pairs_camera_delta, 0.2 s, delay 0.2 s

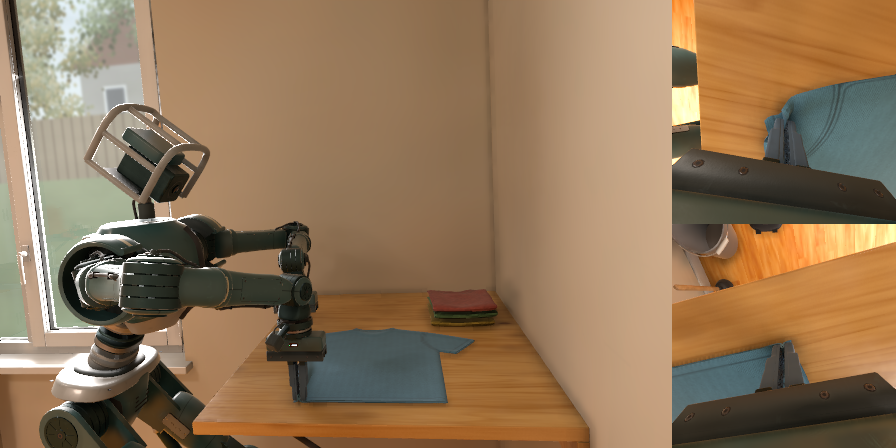R -72 335 996, 6 99 10, -99 4 16, 4. L -99 301 1328, 7 99 11, 99 -6 -15, 4. Base. Camera 451, -6 -99 -11

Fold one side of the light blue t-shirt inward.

R: position x=-25 y=-1 z=+3 grip=+2 | L: position x=-26 y=+0 z=+4 rotation rx=+0.0 ry=+0.0 rz=+0.1 grip=+1 | base forward=+0 left=+0 turn_left=+0.0
